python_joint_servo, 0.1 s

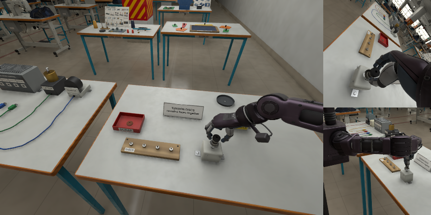R joints 108 60 -119 110 114 -42 -33, 459 -162 118, 0 -1 -100, 36 93 -1, 30, tips 12 18 104, 20 60 105, 5 61 105, -8 34 55, -18 33 50. Torso joints 631. Base. Camera 134 4 540, 74 7 -67, 9 -100 0
arm.servo_j([1.885, 1.050, -2.073, 1.912, 1.981, -0.734, -0.571])
arm.gripper.move(0.030)
arm.move_thumb(0.012, 0.018, 0.104)
arm.move_index(0.020, 0.060, 0.105)
arm.move_middle(0.005, 0.061, 0.105)
arm.move_ring(-0.008, 0.034, 0.055)
arm.move_little(-0.018, 0.033, 0.050)
torso.move(0.631)
base.move(0.000, 0.000, 0.000)

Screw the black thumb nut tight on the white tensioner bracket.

arm.servo_j([1.740, 0.962, -1.901, 1.702, 2.238, -1.047, -1.170])
arm.gripper.move(0.029)
arm.move_thumb(0.012, 0.019, 0.104)
arm.move_middle(0.005, 0.060, 0.105)
arm.move_little(-0.018, 0.033, 0.049)
